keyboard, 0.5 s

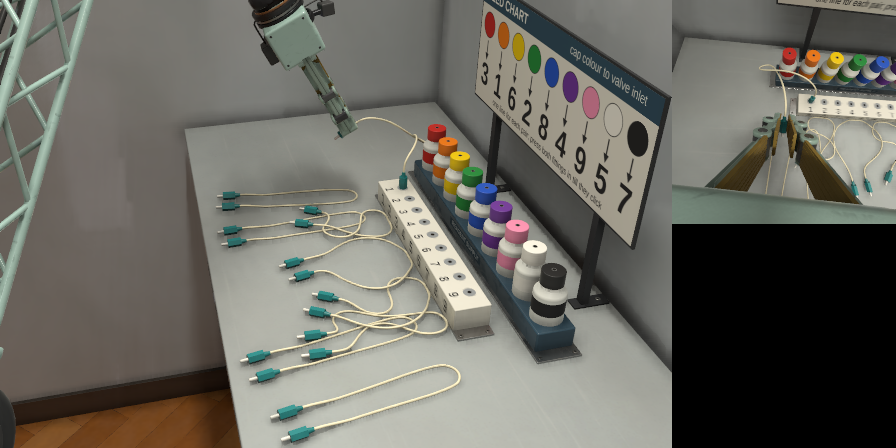R 10 620 1338, 46 89 8, 17 1 -98, 13. Base. Camera 1630, 0 54 84, 100 1 0

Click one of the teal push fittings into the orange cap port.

> d77 r35 s13 i4 q1 l20 x13
